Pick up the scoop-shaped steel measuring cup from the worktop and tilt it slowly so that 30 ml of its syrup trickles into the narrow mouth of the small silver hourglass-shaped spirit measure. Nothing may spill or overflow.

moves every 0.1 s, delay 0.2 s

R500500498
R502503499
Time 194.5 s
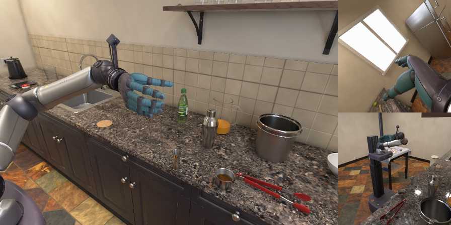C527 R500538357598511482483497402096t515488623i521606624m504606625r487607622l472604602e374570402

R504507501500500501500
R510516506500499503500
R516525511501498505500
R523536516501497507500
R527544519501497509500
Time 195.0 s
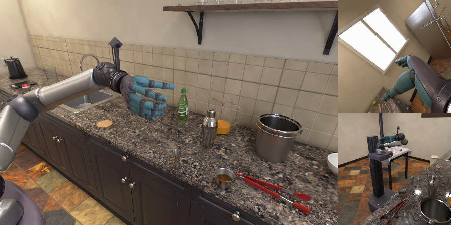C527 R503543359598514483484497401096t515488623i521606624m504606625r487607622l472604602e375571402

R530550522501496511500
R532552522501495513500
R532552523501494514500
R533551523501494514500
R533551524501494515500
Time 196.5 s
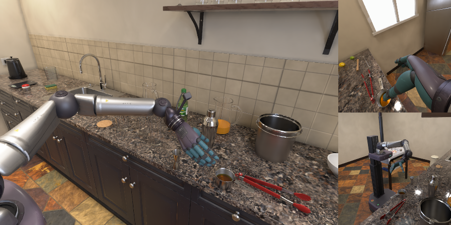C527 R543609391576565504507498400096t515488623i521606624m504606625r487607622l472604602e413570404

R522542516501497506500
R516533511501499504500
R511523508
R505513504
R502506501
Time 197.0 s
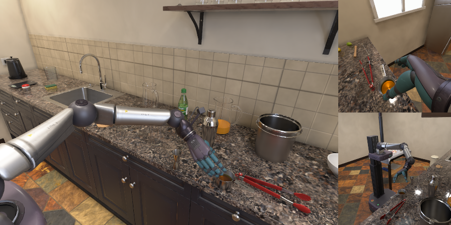C527 R552627398569572507510500401096t515488623i521606624m504606625r487607622l472604602e427577401

hold
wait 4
R500498498
hold
R500498498
hold
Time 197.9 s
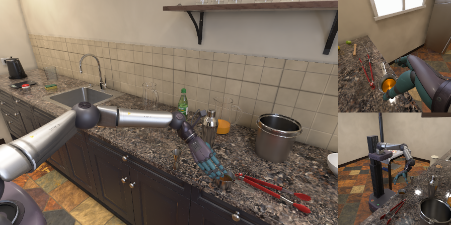C527 R553628398569572507510500401096t515488623i521606624m504606625r487607622l472604602e428578401

hold
R503502499500499500500
R507506500
R514515501500498500500
R519523502500497500500
R518529501500496500500
R515532500500496500500
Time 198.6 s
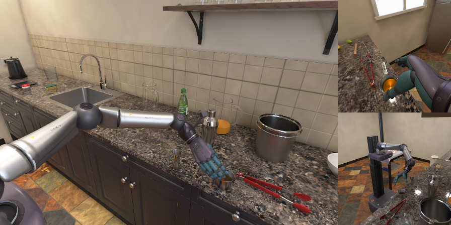C527 R555631399569572508512500401096t515488623i521606624m504606625r487607622l472604602e432580399

R509530500
R505527500
R502522500
R501518499
R500514499
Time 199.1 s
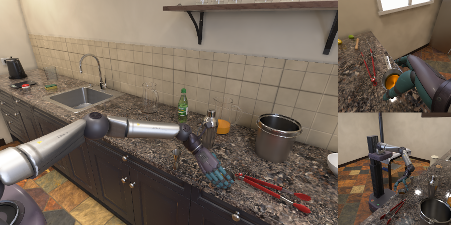C527 R561644399568572511516500401096t515488623i521606624m504606625r487607622l472604602e437588397

R500510499
R499506499
hold
hold
hold
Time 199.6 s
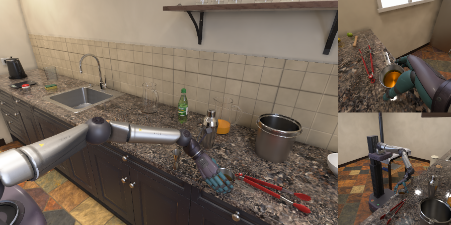C527 R561649400568572511516500401096t515488623i521606624m504606625r487607622l472604602e437591396

R500499499t500505501i500495501m500495500r500495500l500497502
hold
Rt500505501i500493501m500495500r500495500l500497502
Rt500506500i500495500m500495500r500495500l500496502
Rt500506500i500495500m500495500r500495500
Rt500505500i500496500m500495500r500495500l500497501
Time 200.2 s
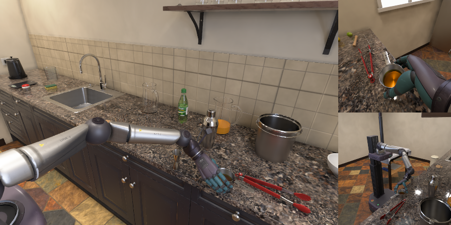C527 R561649400568572511516500401091t515494624i521598626m504601625r488601622l472601604e438591396

Rt500505500i500495500m500495500r500495500
Rt500506500i500496500m500495500r500495500
Rt500505500i500496500m500495500r500495500l501490503
Rt499500500i500501500m500495500r500495500l501485503
Rt500499500m500495500r500495500
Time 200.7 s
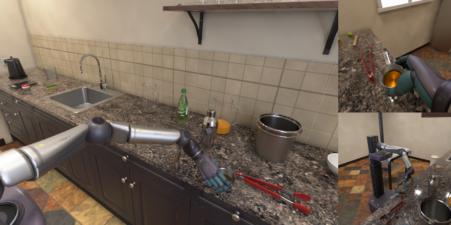C527 R561649400568572511516500401074t515502624i521591625m504592625r488592622l472596606e438591396

Rt500501500i501500500m499500500r500496500l500494501
Rt501514500i500494500m500498500l500504501
Rt501525499i500488500m500496499
Rt502532497i499484500m501492499
R499495499t502529497m500491499
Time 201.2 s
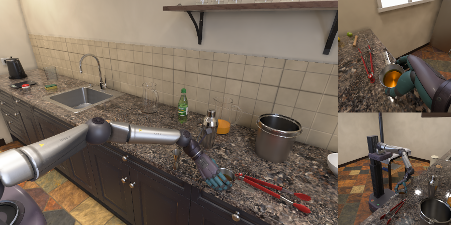C527 R561649400568572511516500401071t515504624i521591625m504590625r488586622l473586610e438591396

R499491499t502530496i499481499m500489499r500498500l500499500
R496484499
R493479498
R486473497500499500500
R479471496499497501500i500481500m501488499r500496500
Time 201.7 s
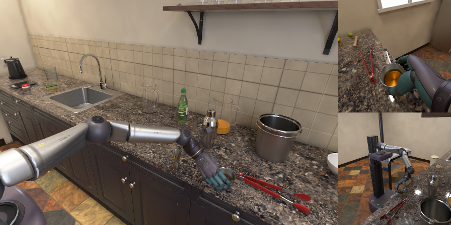C527 R560646399568572511516500401069t515506624i521591625m503590625r488585622l473586610e436588397

R469470495498494502500
R460470494496491503500
R451471494495488504500e444465513
R445474494494486505500
R441477496494484506500
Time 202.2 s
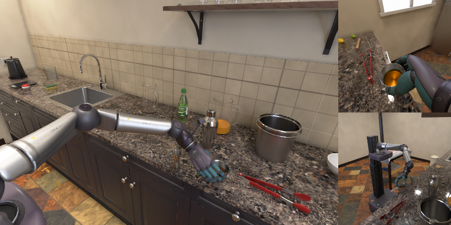C527 R549634398566574514524498403069t515506624i521591625m504590625r487584622l473586610e420575403

R440479498494483506500
R439481501493483506500
R440483504493483506500
R443485510494485505500
R449487515495487505500
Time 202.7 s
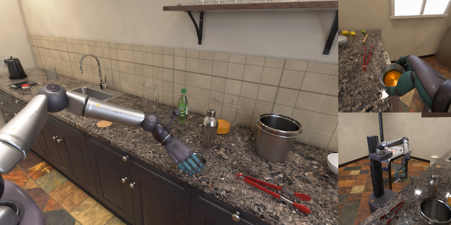C527 R523625399555581522547493412069t515506624i521591625m504590625r487584622l473586610e395557403

R460491519496490504500
R471494521497492503500
R483498518498495502500
R491499513499497501500
R496500507
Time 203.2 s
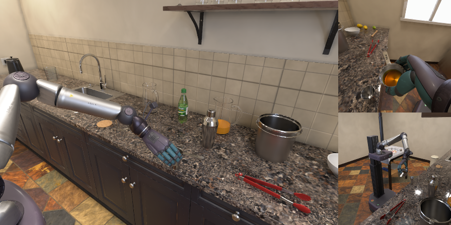C527 R505621406545585525561490422069t515506624i521591625m504590625r487584622l473586610e381550398

hold
hold
hold
hold
hold
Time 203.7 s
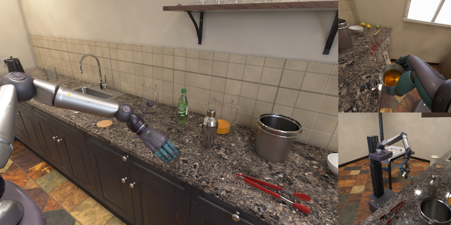C527 R503622409544586525563490423069t515506624i521591625m504590625r487584622l473586610e380550398

R501499498
hold
hold
hold
R501499499499500501500
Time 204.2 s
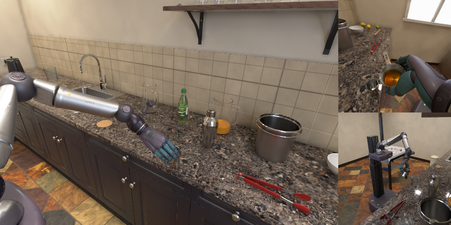C527 R503622409544586525563490423069t515506624i521591625m504590625r487584622l473586610e380550398

R501499500498500501500t501530496m500489499
R503499503496500502500
R504498505494500503500
R505498508492500505500
R506498510490500506500
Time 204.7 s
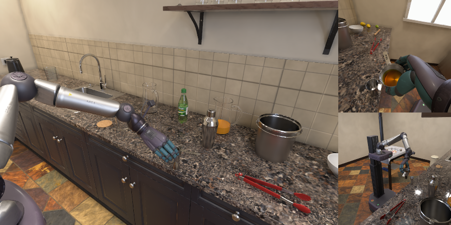C527 R504622410543587523563489423069t515506624i521591625m504590625r487584622l473586610e382551399

R507498512489500506500
R508497513488500506500
R508497514488499506500
R508497513488499507500
R507498511488500507500
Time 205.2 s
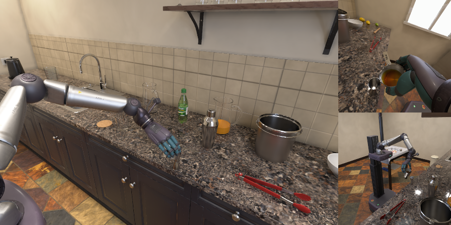C527 R506621415535593508564482425069t515506624i521591625m504590625r487584622l473586610e389553401

R506498509489500506500
R504498506490500505500
R503498504492500505500
R502499501493500504500
R502499501495500503500
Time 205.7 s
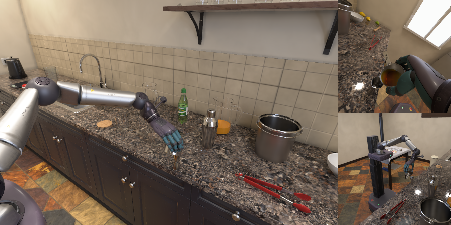C527 R508621419527596493566476429069t515506624i521591625m504590625r487584622l473586610e398556402

hold
R501499499498500501500
R500499499
R500499499499500501500
R500499499499500501500
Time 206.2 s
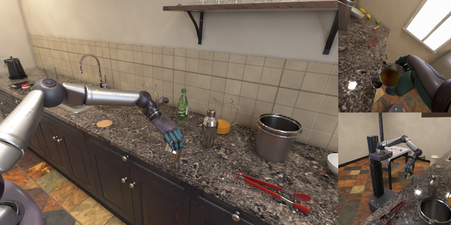C527 R509621419523596486567474431069t515506624i521591625m504590625r487584622l473586610e400557403

hold
R500500499499500501500
R500500499499500501500
hold
R501499499499500500500
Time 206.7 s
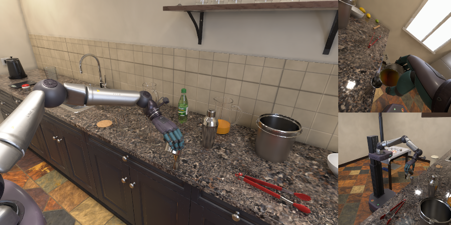C527 R509621420522596485567474431069t515506624i521591625m504590625r487584622l473586610e401557403

R501499499499500500500
R501499499498500500500
Rt500530496m501489499
R500499498499500501500
R500499498499500501500
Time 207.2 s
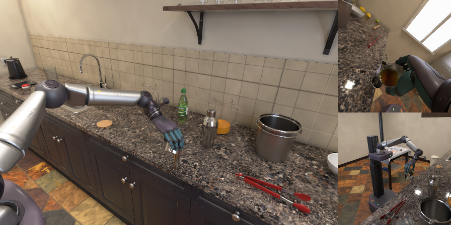C527 R509621420521596483568473431069t515506624i521591625m504590625r487584622l473586610e402558403

R500499499499500501500
hold
R500499499499500501500
hold
R500499498499500501500
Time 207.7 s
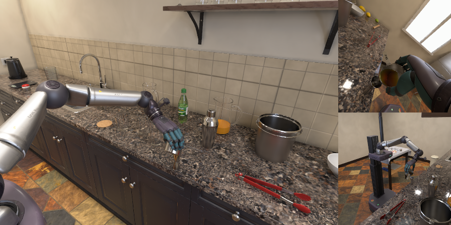C527 R509622420520596481568473432069t514506624i521591625m504590625r487584622l473586610e403559403

R501500499
R501500499499500500500
R501500499498500500500
hold
R500498499499500501500
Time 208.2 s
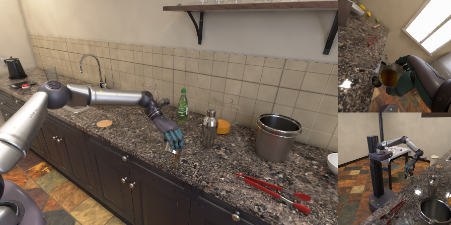C527 R509622420519596480568472432069t514506624i521591625m504590625r487584622l473586610e403559403

R500499499499500501500
hold
R500499498499500501500t502530496
R500499498499500501500
hold
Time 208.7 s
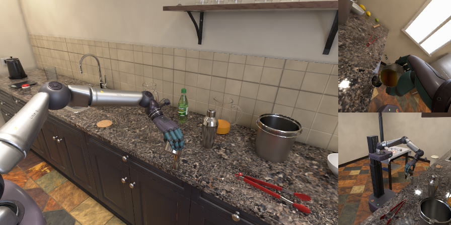C527 R509622420518596478568471433069t514506624i521591625m504590625r487584622l473586610e404560403

R501499499499500500500
R501499500499500500500
R501499500499500501500
R500499499499500501500
R500500498499500501500
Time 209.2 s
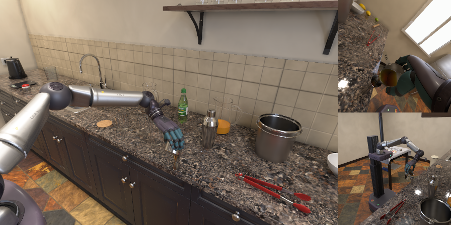C527 R509622420518596476569471433069t514506624i522591625m504590625r487584622l473586610e405560403

hold
R500499499499500500500
R501499499499500501500
R501499499498500501500
hold
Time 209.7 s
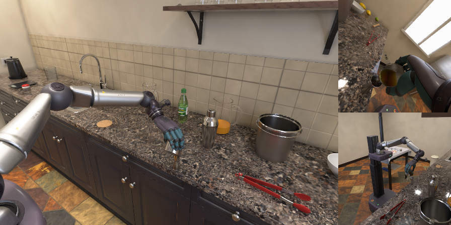C527 R509622420517595475569471434069t514506624i522591625m504590625r487584622l473586610e406561403

hold
hold
hold
Rt503530496m500489499
hold
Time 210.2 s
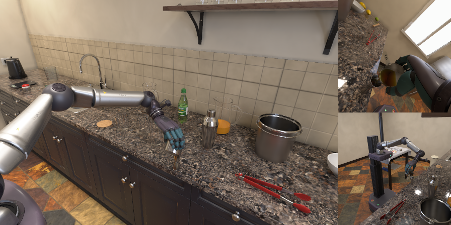C527 R509622420516595473569470434069t514506624i522591625m504590625r487584622l473586610e407561403

hold
hold
hold
hold
hold
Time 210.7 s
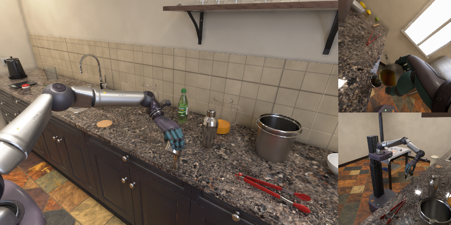C527 R509622420516595473569470434069t516506624i521591625m504589625r487583622l473586610e407561403

hold
hold
Rt500530496
hold
hold
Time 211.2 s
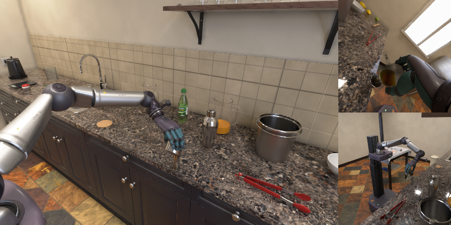C527 R509622420516595473569470434069t516506624i521591625m504589625r487583622l473586610e407561403

hold
hold
hold
hold
hold
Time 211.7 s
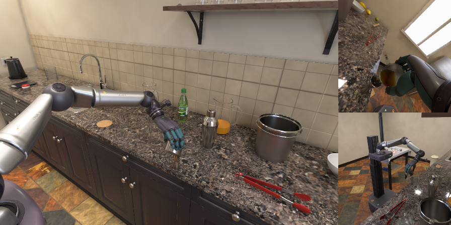C527 R509622420516595473569470434069t515506624i521591625m504590625r487583622l473586610e407561403

hold
hold
R500499499
hold
R500499499499500500500
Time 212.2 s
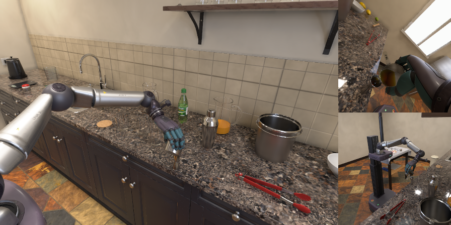C527 R509622420516595473569470434069t515506624i521591625m504590625r487583622l473586610e407561403

hold
R500499499499500501500
R500499499499500501500
hold
hold
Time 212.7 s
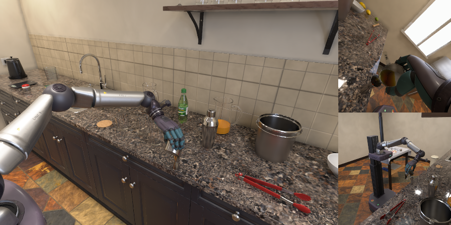C527 R509622420515595472569470435069t515506624i521591625m504590625r487583622l473586610e407561403

R501500499499500500500t499530496r501498499
hold
hold
hold
hold
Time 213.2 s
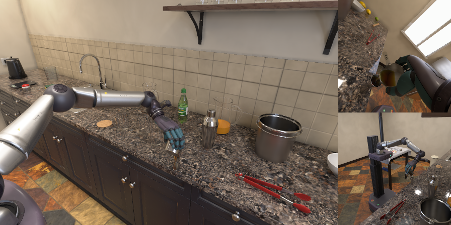C527 R509622420515595471569469435069t514506624i521590625m504590625r488584621l473586610e408562403

hold
hold
Rt502530496r500497500
hold
hold
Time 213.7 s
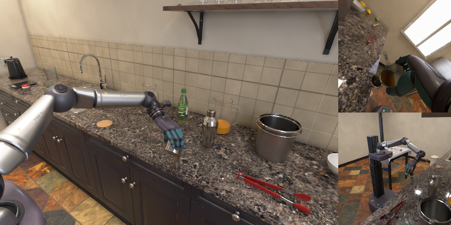C527 R509622420515595471569469435069t514506624i522590625m504590625r488584621l473586610e408562403

R500499498500500501500
hold
R500499499499500501500
hold
hold
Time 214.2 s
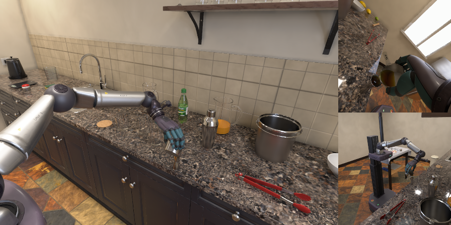C527 R509622420514595471570470435069t514506624i521590625m504590625r488584621l473586610e408562403

hold
R500499498499500500500
hold
R501499499t503530496r500498500
R501499499499500501500
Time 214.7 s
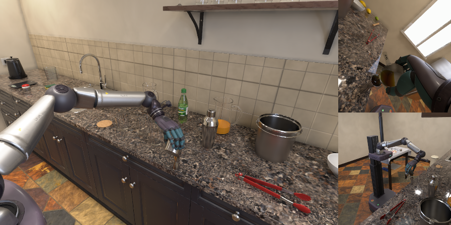C527 R509622420514594469570469435069t514506624i521590625m504590625r488584621l473586610e408563403

hold
hold
R500498498502500499500
R499497497505500497500
R499496497509500495500
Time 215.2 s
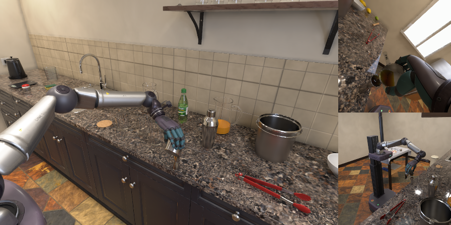C527 R509622420513594468570469436069t516506624i521591625m504589625r488583621l473586610e409563403

R499495496512500494500
R499495497513500493500
R499496496514500493500
R498497496514500492500
R498498495514500492500
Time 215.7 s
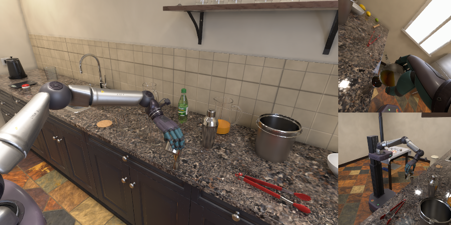C527 R509621420520596482568473432069t516506624i521591625m504589625r488583621l473586610e402558403

R498499495514500492500
R498500495513500493500t500530496
R498501493512500493500
R497501492511500494500
R495500490510500495500
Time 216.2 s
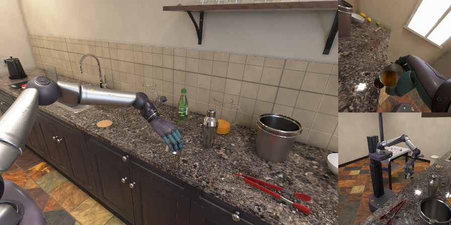C527 R508621420531595501565480427069t515506624i521591625m504590625r488583621l473586610e394554402

R494500487510500495500
R493500485509500495500
R493500483508500495500
R492500483507500496500
R492500483507500497500
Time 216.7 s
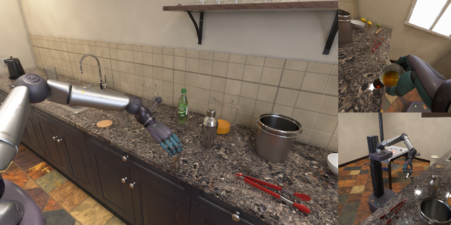C527 R506622416539591515564485424069t515506624i521590625m504590625r488584621l473586610e387552400

R492500484506500497500
R493499486505500497500
R495500489504500498500
R497499493503500498500
R499500495502500499500
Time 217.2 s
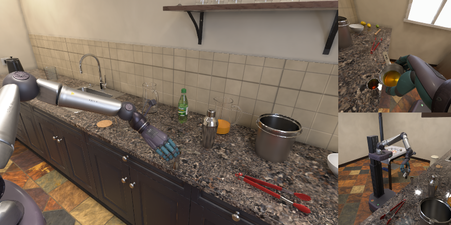C527 R503622410543587523563489423069t515506624i521590625m504590625r488584621l473586610e381550398

hold
R500499498
hold
hold
hold
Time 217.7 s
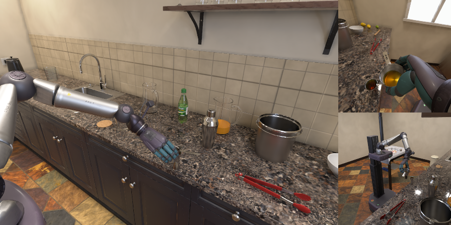C527 R503622409544586525563490423069t515506624i521590625m504590625r488584621l473586610e380549398

hold
hold
R500499498501500500500
hold
hold
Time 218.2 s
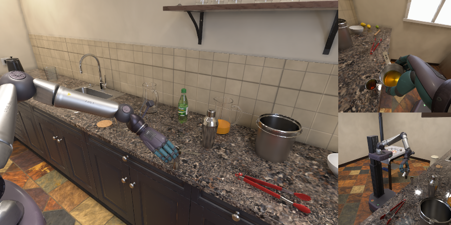C527 R503622409544586525563490423069t515506624i521590625m504590625r488584621l473586610e380549398

Rt502530496
hold
hold
hold
hold
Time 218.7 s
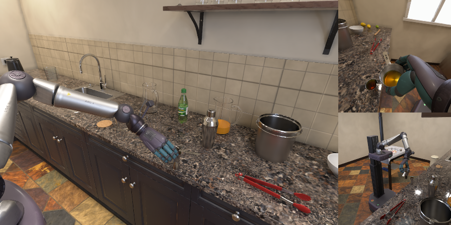C527 R503622409544586525563490423069t515506624i521590625m504590625r488584621l473586610e380549398

hold
hold
R503500495500501500500
R507501491501502499500
R517505487502504499500
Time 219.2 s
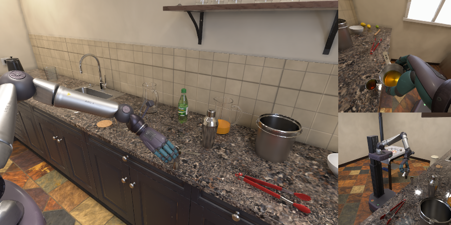C527 R503622409544586525563490423069t515506624i521590625m504590625r488584621l473586610e380549398

R528508486503507498500
R542513487504510496500
R552516489505514495500
R559517491506517494500
R562517492507519493500
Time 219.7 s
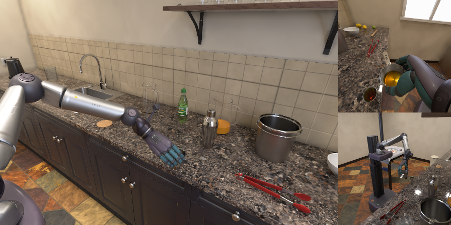C527 R513625404549584524555491417069t515506624i521590625m504590625r488584621l473586610e391556402

R564517493508519493500
R563518494508519493500
R560518495507517494500
R554519495506515495500
R545519495504511496500
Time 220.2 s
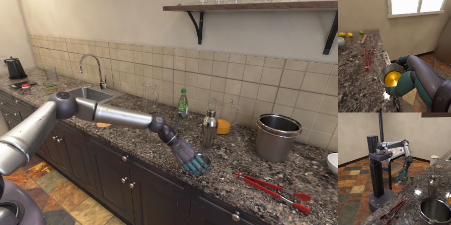C527 R540633402563576517530496405069t515506624i521591625m504590625r488584621l473586610e416575404

R536520496503508497500
R526521497502504498500
R519520497
R512518498
R508516498
